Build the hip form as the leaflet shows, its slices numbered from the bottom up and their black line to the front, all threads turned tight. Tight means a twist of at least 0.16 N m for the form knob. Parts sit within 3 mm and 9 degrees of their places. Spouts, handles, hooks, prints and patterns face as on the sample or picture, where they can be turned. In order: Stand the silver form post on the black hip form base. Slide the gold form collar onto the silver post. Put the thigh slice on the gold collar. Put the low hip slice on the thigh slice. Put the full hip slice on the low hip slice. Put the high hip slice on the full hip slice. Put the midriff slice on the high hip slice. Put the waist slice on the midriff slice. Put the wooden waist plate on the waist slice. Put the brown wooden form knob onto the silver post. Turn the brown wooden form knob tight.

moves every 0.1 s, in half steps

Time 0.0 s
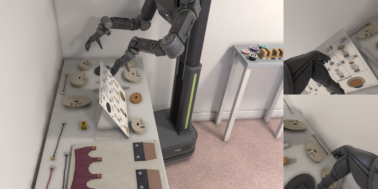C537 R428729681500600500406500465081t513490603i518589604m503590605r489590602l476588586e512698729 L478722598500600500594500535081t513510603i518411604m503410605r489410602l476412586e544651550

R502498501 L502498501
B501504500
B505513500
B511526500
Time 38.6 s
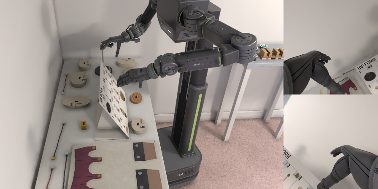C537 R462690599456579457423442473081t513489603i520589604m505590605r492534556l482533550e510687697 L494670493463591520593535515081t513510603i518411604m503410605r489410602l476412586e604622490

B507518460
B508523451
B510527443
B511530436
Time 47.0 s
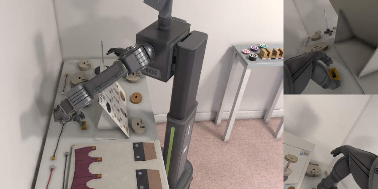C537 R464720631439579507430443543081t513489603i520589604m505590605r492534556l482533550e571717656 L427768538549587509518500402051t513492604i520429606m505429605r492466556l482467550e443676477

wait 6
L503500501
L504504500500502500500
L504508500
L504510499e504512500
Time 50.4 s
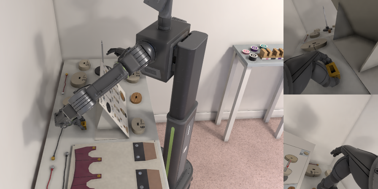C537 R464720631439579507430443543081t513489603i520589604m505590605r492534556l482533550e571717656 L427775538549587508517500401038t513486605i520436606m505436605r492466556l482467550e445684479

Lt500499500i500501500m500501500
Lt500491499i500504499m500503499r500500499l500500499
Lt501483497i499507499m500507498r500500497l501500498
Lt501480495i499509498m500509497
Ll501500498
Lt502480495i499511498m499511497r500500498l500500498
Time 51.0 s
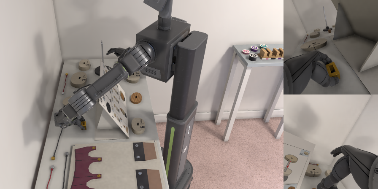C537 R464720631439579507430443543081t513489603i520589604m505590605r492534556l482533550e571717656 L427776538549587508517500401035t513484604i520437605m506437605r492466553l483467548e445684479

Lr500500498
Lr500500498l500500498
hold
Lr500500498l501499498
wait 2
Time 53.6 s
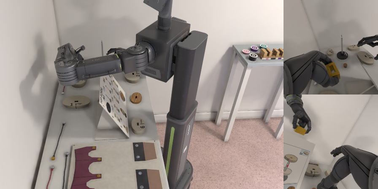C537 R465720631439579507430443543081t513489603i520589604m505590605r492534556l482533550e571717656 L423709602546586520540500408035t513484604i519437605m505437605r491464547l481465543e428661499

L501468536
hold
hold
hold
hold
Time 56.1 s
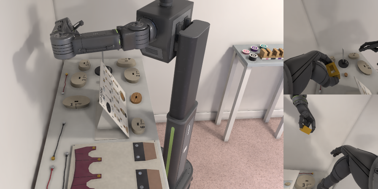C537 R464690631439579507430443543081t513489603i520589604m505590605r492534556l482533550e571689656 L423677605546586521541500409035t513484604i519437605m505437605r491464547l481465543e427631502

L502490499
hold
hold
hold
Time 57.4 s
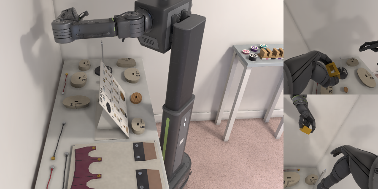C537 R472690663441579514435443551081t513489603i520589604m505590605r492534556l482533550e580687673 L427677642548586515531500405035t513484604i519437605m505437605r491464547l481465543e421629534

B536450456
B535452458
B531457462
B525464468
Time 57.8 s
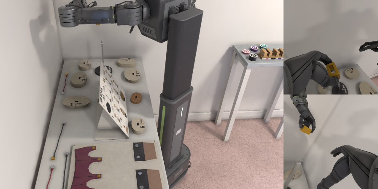C537 R484690695442579521442443558081t513489603i520589604m505590605r492534556l482533550e592687692 L437677680550586509519499402035t513484604i519437605m505437605r491464547l481465543e418629574

B519474476
B511485486
R499496488
hold
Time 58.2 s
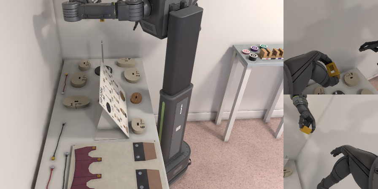C537 R488690704443579523444443560081t513489603i520589604m505590605r492534556l482533550e597687698 L441676691550586507516499401035t513484604i519437605m505437605r491464547l481465543e418629589

hold
hold
L503500508500500500500
hold
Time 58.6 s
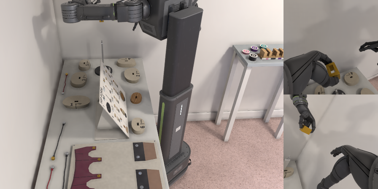C537 R488690703443579523444443560081t513489603i520589604m505590605r492534556l482533550e597687698 L441676689550586508516500401035t513484604i519437605m505437605r491464547l481465543e418630589

hold
hold
hold
hold
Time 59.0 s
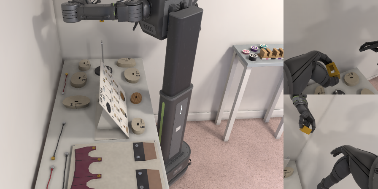C537 R488690703443579523444442560081t513489603i520589604m505590605r492534556l482533550e597687698 L441676689550586508516500401035t513484604i519437605m505437605r491464547l481465543e418630589

hold
hold
hold
hold
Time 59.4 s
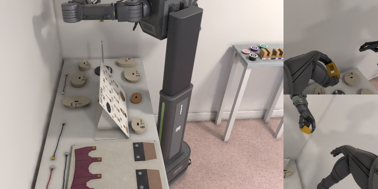C537 R488690703443579523444443560081t513489603i520589604m505590605r492534556l482533550e597687698 L441676690550586508516500401035t513484604i519437605m505437605r491464547l481465543e418630589

L500522497
L499548496
L498584497
L496606498500498500500
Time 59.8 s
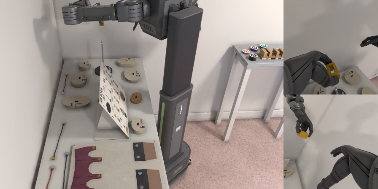C537 R488690703443579523444443560081t513489603i520589604m505590605r492534556l482533550e597687698 L440685689550586508516500401035t513484604i519437605m505437605r491464547l481465543e418633589

L496614495
L496608495e509550516
L496588495e508538514
L499566496
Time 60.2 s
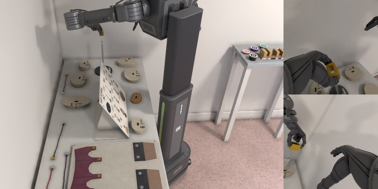C537 R488690703443579523444443560081t513489603i520589604m505590605r492534556l482533550e597687698 L439703689550586508516500401035t513484604i519437605m505437605r491464547l481465543e419641591

L500538497
L502518499
hold
hold
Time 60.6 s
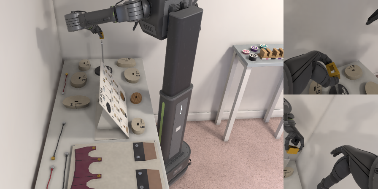C537 R488690703443579523444443560081t513489603i520589604m505590605r492534556l482533550e597687698 L439706689550586508516500401035t513484604i519437605m505437605r491464547l481465543e420644592

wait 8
L502500499
L503504498
L503508498
L503512498498500501500
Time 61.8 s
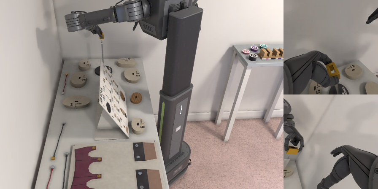C537 R488690703443579523444443560081t513489603i520589604m505590605r492534556l482533550e597687698 L439707689550586508516500401035t513484604i519437605m505437605r491464547l481465543e420644592

L503512498
L503514498
L504512499
L503512500
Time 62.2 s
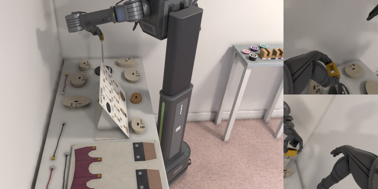C537 R488690703443579523444443560081t513489603i520589604m505590605r492534556l482533550e597687698 L439710689550586508516499401035t513484604i519437605m505437605r491464547l481465543e420645593

L502512499
L502514499
L502514499
L502512499
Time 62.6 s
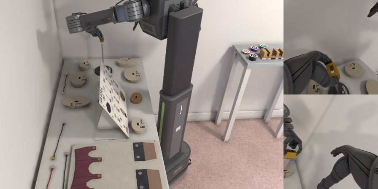C537 R488690703443579523444443560081t513489603i520589604m505590605r492534556l482533550e597687698 L439712689550586508516499401035t513484604i519437605m505437605r491464547l481465543e421647593

L503512498
L503512498
L502512499
L502512499
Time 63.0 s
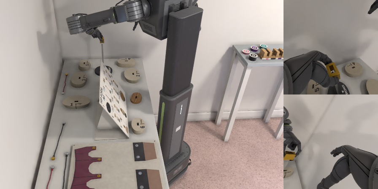C537 R488690703443579523444443560081t513489603i520589604m505590605r492534556l482533550e597687698 L439715689550586507516499401035t513484604i519437605m505437605r491464547l481465543e421648594

L502512499
L502512499
L502512499
hold
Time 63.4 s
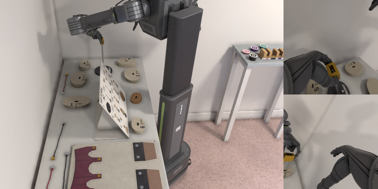C537 R488690703443579523444443560081t513489603i520589604m505590605r492534556l482533550e597687698 L439717689550586507516499401035t513484604i519437605m505437605r491464547l481465543e422650594

hold
hold
hold
L503512500
L503530500
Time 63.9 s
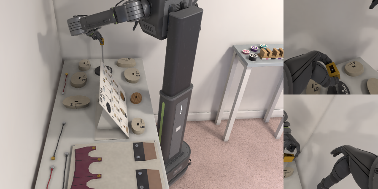C537 R488690703443579523444443560081t513489603i520589604m505590605r492534556l482533550e597687698 L439718689550587508516499401035t513484604i519437605m505437605r491464547l481465543e422650594

L503550500500500497500
L503566498
L503576498t503479495
L503582498
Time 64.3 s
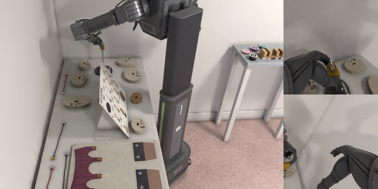C537 R488690703443579523444443560081t513489603i520589604m505590605r492534556l482533550e597687698 L440729689551586507516499401035t513484604i519437605m505437605r491464547l481465543e425657596

L502584499e532552523
L502584499
L502584499
L502584499
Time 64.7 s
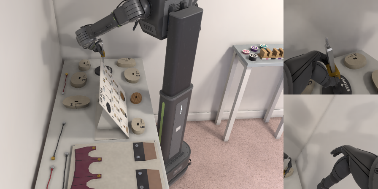C537 R488690703443579523444443560081t513489603i520589604m505590605r492534556l482533550e597687698 L440744689551586508516499401035t514484604i519437605m505437605r491464547l481465543e431667600

L502584499
L502584499
L502582499t501479495
L503574498
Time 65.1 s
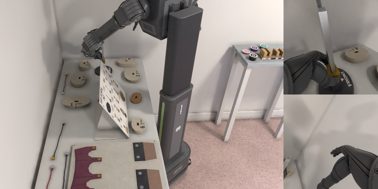C537 R488690703443579523444443560081t513489603i520589604m505590605r492534556l482533550e597687698 L439758689551586508516499401035t513484604i519437605m505437605r491464547l481465543e440677606

L503558498
L503540498
hold
hold
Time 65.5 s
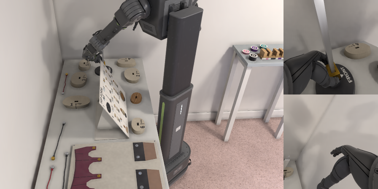C537 R488690703443579523444443560081t513489603i520589604m505590605r492534556l482533550e597687698 L440764689551586508516499401035t513484604i519437605m505437605r491464547l481465543e447681613

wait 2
Lt501481496m500509498
Lt500490498i500505499m500504499
Lt500501500i500499500m499500500
Lm500499500
Lt500501500i500498500m500498500
Lt500501500i500498500m500498500
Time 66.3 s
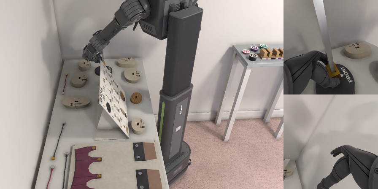C537 R488690703443579523444443560081t513489603i520589604m505590605r492534556l482533550e597687698 L440765689551586508516499401040t513487604i520435605m505435605r491464547l481465543e447681613

Lt500503500i500497500m500497500
Lt500509500i500492500m500492500r500500501l500500502
Lt500513500i500487500m500487500r500502505l501502504
Lt500516500i500483500m500483500r500501504l501503504
Lt500515499i500486500m500483500r500502504l501502504
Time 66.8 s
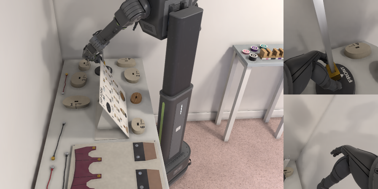C537 R488690703443579523444443560081t513489603i520589604m505590605r492534556l482533550e597687698 L440765689551586508516499401065t513500605i520421606m505422606r491466551l482467546e447681613

Lt500511499r500501504l500500502
Li500496499r500501504l500500502
Li500497499r500500502
Lr500500501l501500501
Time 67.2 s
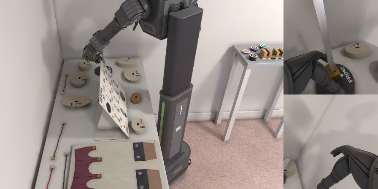C537 R488690703443579523444443560081t513489603i520589604m505590605r492534556l482533550e597687698 L440765689551586508516499401081t513510603i520412605m505411605r491467555l482467549e447681613

Ll501500501
Lr500500501
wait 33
Le508508497
Le514514495
Le521520495
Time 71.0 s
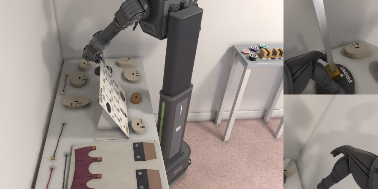C537 R488690703443579523444443560081t513489603i520589604m505590605r492534556l482533550e597687698 L440765689551586508516499401081t513510603i520411604m505411605r492467556l482467550e448682612

Le523518498
Le524518499
L491482494
L476458491501498502500e491504464
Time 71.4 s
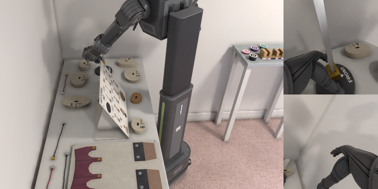C537 R488690703443579523444443560081t513489603i520589604m505590605r492534556l482533550e597687699 L439764689551586508516499401081t513510603i520411604m505411605r492467556l482467550e451685611

L463424480505494506500
L461396467510490510500
L467378452516486515500
L475370446520482517500
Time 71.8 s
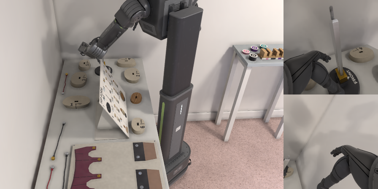C537 R488690703443579523444443560081t513489603i520589604m505590605r492534556l482533550e597687698 L433750685545588514521504402081t513510603i520411604m505411605r492467556l482467550e445684595

L480368443521480519500
L483368443520480517500
L484368445520480517500
L484368445521482519500
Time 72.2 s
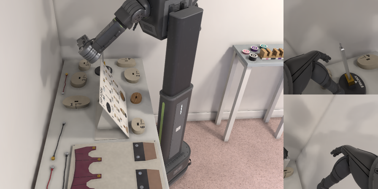C537 R488690703443579523444443560081t513489603i520589604m505590605r492534556l482533550e597687698 L428728676532590528531518407081t513510603i520411604m505411605r492467556l482467550e440676572

L482368446523482518500
L482368446523482518500
L482368446521480519500
L482370446521480519500
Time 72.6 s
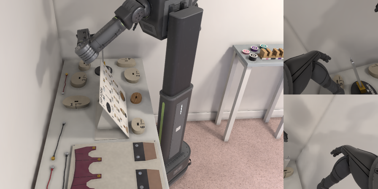C537 R488690703443579523444443560081t513489603i520589604m505590605r492534556l482533550e597687699 L424706668518589542538533414081t513510603i520411604m505411605r492467556l482467550e439667557

L482370446521480519500
L481372447521480519500
L482376449521482519500
L482384451519482519500
